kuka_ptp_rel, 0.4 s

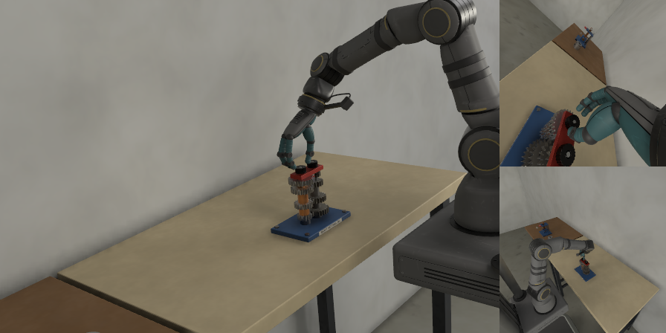R joints -18 10 -19 108 45 59 -94, 449 107 164, 0 -1 -100, 33 95 -1, 30, tips 13 18 104, 20 61 105, 5 61 105. Torso joints 542. Base. Camera -443 1202 624, 66 -69 -31, -74 -66 -11

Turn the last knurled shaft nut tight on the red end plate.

PTP_REL {A1 3.25, A2 16.77, A3 6.61, A4 -23.60, A5 -12.10, A6 27.45, A7 -29.39}
